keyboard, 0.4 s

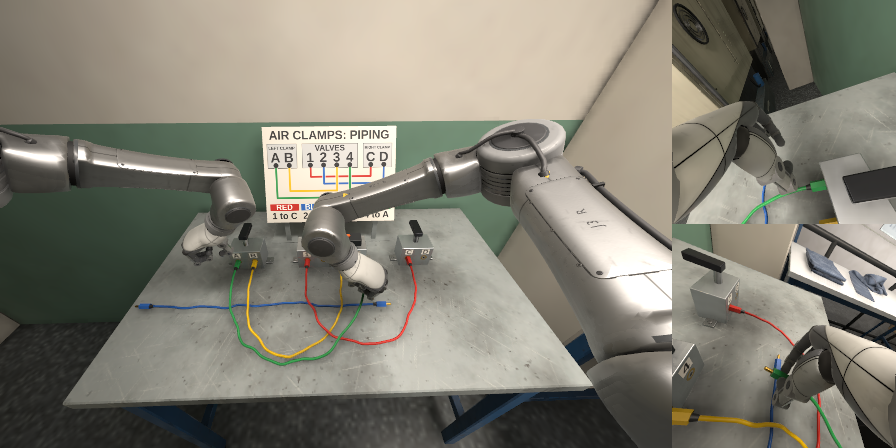R 72 508 366, -6 98 20, 96 12 -26, 0, tips 18 40 121, 20 62 122, 7 49 68, -11 46 60. L -328 470 440, -4 98 22, 97 -2 24, 14, tips 16 -29 122, 18 -72 124, 7 -47 80, -11 -43 71. Base. Camera 579, 0 63 78, 100 0 0

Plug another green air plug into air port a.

R> a5 f14 w14 k6 q10 l5 L> a43 r13 s42 i6 q14 l1
